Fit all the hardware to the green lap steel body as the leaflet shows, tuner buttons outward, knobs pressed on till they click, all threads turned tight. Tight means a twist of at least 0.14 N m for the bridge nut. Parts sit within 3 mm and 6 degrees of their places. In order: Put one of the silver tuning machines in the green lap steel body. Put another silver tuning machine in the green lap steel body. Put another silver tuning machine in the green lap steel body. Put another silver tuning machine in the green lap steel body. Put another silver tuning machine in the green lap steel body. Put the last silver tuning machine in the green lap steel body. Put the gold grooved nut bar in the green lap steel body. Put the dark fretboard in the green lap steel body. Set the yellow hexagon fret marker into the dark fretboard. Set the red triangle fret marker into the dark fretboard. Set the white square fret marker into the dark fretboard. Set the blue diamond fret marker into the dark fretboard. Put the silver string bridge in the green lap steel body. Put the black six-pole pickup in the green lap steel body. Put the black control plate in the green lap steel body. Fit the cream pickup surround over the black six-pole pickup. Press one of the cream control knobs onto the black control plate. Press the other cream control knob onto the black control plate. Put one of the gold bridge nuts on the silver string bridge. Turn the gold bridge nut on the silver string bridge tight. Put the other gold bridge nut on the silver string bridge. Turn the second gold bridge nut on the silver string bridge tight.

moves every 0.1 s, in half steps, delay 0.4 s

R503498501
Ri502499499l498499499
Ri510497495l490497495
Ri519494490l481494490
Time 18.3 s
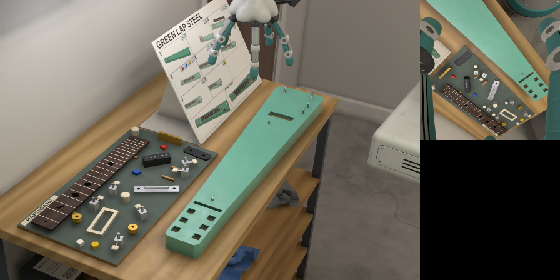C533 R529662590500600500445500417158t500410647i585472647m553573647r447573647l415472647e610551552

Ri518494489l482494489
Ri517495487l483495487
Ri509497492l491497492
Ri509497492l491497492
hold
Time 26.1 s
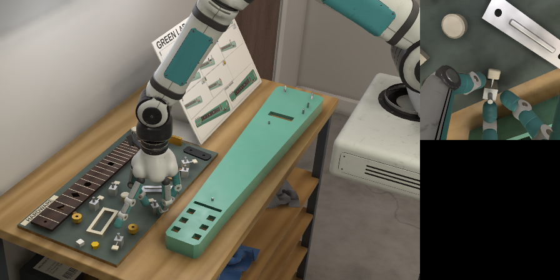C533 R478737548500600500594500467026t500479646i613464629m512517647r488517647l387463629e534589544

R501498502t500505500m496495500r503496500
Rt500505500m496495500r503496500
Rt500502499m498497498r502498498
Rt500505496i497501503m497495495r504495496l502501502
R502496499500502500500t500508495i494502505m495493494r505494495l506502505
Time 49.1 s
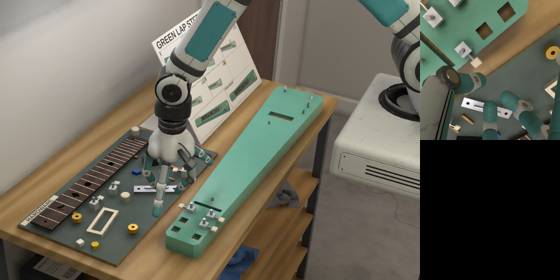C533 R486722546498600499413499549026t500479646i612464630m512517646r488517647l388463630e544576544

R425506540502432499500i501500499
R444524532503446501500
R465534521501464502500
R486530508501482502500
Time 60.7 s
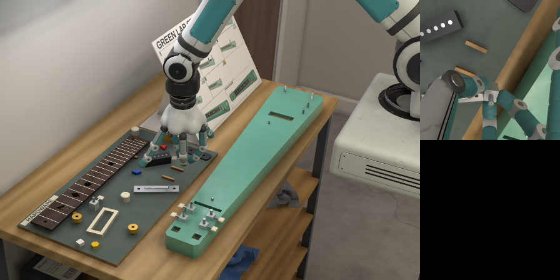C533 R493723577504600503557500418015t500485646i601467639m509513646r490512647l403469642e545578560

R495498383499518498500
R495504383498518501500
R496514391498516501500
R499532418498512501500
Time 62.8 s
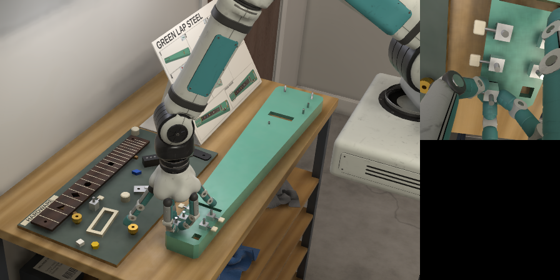C533 R490730524503600504534503406015t500485646i595469643m509512646r491513646l403469642e541580529

R503500501
hold
hold
hold
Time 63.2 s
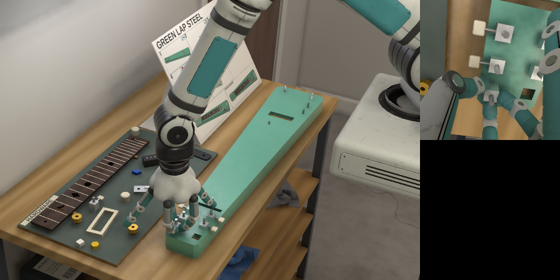C533 R490731524503600504534503406015t500485646i595469643m509513646r491513646l403469642e541581529

Rt500503498i503499498m498498498r502497498l499499499
R503500501t500499500i501500500m500499500r500499500l499500500
Rm500501500r500501500
Rm500501500r500501500
Rt500500499m501501500r499501500
Rt500499500m501501500r499502500
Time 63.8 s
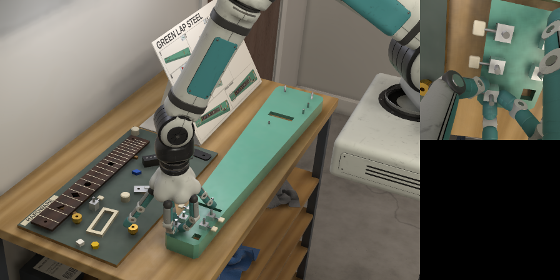C533 R490731524503600504534503406016t500485646i595469643m509513646r491513647l403469642e541581529

Rt500497500i503499498m501502500r498503500l498499499
Rt500498500m501501500
Rr499501500l498499499
R503482501t500499500m501501500r499501500
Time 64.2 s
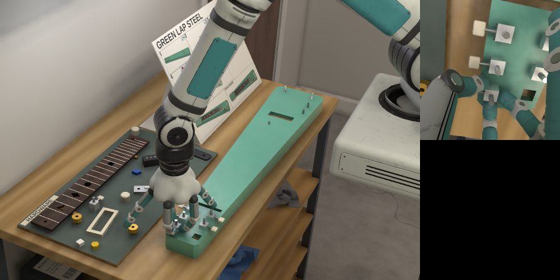C533 R490731524503600504534503406018t500483646i595469643m510514646r490514647l402469642e540581529

R501464502
R478462514i507498495l494498495
R449476530499502498500t500499500i509497493l495498496
R421488544499504498500i511496491l490497492
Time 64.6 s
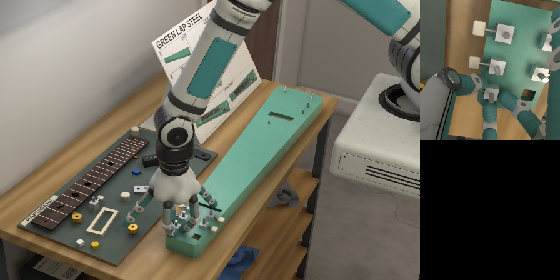C533 R490731524503600504534503406023t500481646i598468641m511515646r488516647l400468640e540581529

R404496551497504499500m500501500l491497493
R397498556t500499501i506498495
R398498557498502501500
R400496557500504500500i502499498l496499496
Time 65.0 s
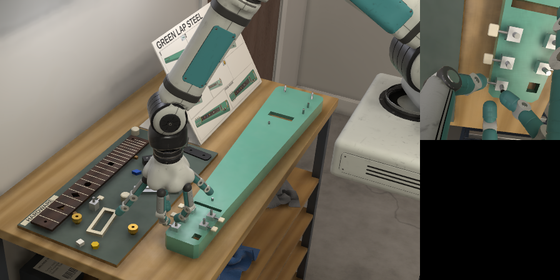C533 R485725527503600504534503406025t500480646i603467638m512516646r488517647l399467639e541579532

R399498555500504500500l496499496
R415506546498504501500
R437514535i501500499l498499498
R465518521
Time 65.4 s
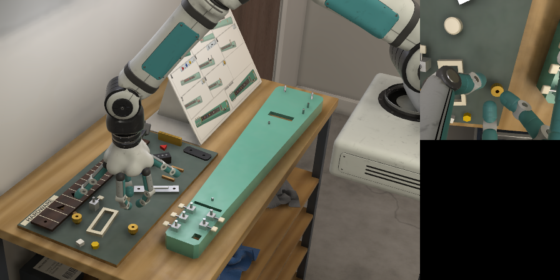C533 R463725538504600502532501405026t500479647i612464630m512517646r488517647l391465633e533590538

R489520509i502500498
R500512500l496499496
R504504498i503499497
hold
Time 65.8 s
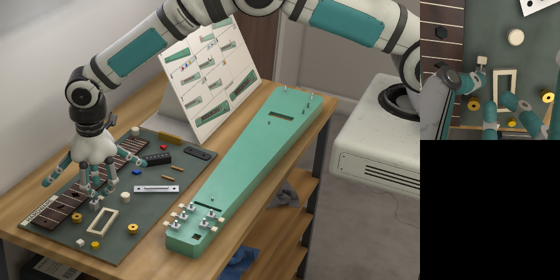C533 R445727548505600501529500404026t500479647i611464631m512517646r488517647l391465633e526606544

R503496501500500500500l498499498
R503496501i502499498
R503498501
R504506500498500505500l496499496
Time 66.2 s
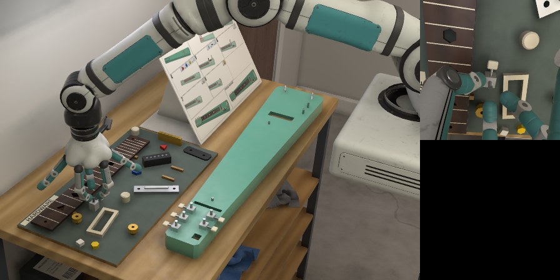C533 R443730549505600501529500404026t500479647i611464631m512517646r488517647l391465633e525610544

R504516500498500510500
R505524502497500508500
R503530501l498499498
R503524501
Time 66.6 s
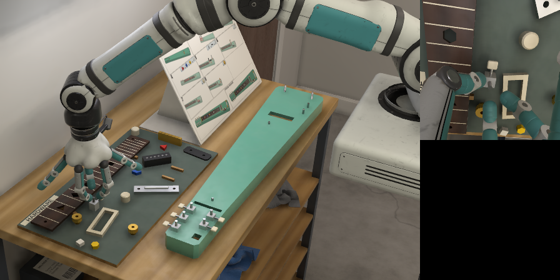C533 R443730549505600502529500404026t500479647i613463629m512517646r488517647l391465633e525610544

R503510501501500502500
R503502501l496499496
hold
hold
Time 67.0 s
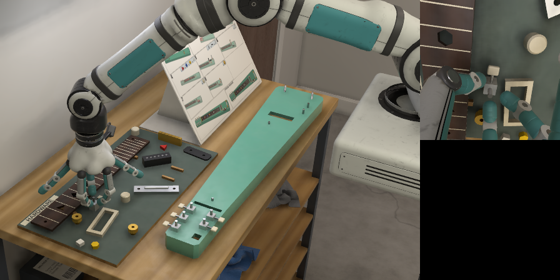C533 R443735549501600500529499404026t500479647i613463629m512517646r488517647l391465633e524611545

Rl498499498
Rt500502500m500499500r501499500l496499497
Rt500505500m498496500r503496500
R504500500t500506500l497499497
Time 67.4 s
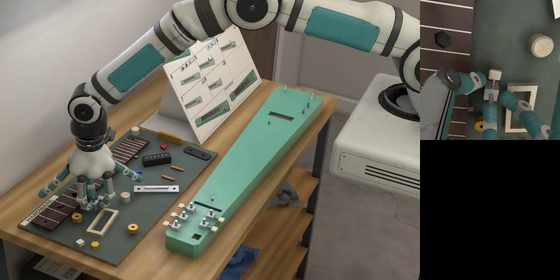C533 R443737549500600500529500404026t500479647i613463629m512517646r488517647l391465633e524612545

Rt500506500m497496500r503496500
Rt500506500m497496500r503496500
Rt500502499m499499500r501499499
Rt500505496i499500501m498497497r503496497l501500501
Rt500508495i496501504m496495496r505494496l506502505
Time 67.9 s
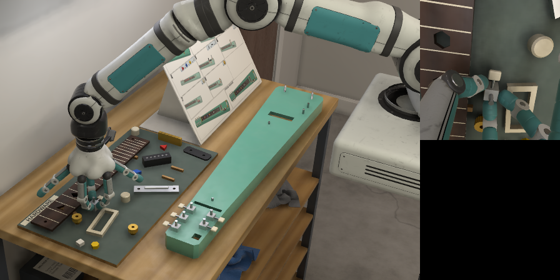C533 R443737549500600500529500404019t500483647i613463629m511515647r490514647l388464630e524612545

R503496501t500509495i492503507m496494496r505494496
R504478500t500508496l506502505
R507456497500504500500i494502505l506502505
R525436487500518500500i494502505l506502505
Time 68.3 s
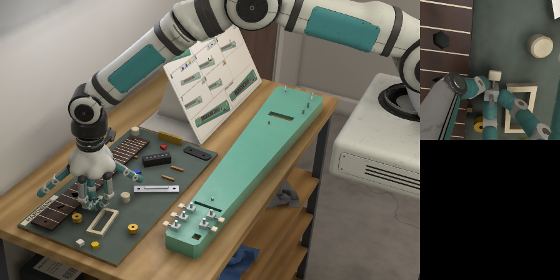C533 R443737549500600500529500404016t500485647i613463629m510513647r490513647l388464630e524612545

R552428474500536500500i494502505l506502504
R579438461500556500500m495495497l506502504
R599460452500572500500l506502504
R608482447500580500500l507502504
